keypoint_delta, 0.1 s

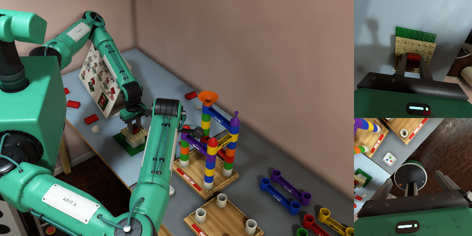R -14 867 791, 0 100 0, 8 0 -100, 110. L -168 1145 1253, 0 100 1, -79 1 -62, 30. Base. Camera 1234, 1 65 76, 100 -2 0

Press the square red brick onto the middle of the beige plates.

R501499501499500500499500500 L500500501507500505490501492 B500500500
